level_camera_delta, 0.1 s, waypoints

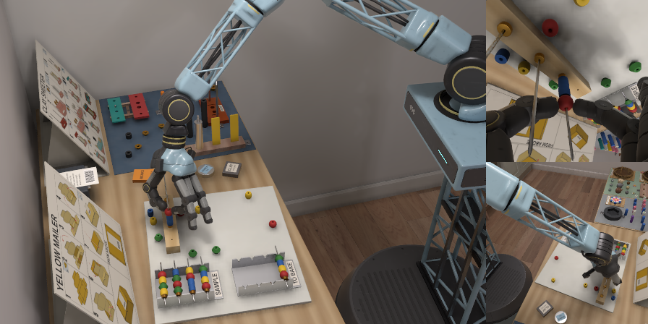R -191 1137 1183, -9 90 -42, 87 -14 -48, 17, tips 0 -23 158, 30 102 174, 0 17 160, -30 94 176. Camera 1228, 0 63 77, 100 0 0

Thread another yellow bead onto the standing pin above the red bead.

R500500500500501500512t500496500i500517488m500507500r500524487
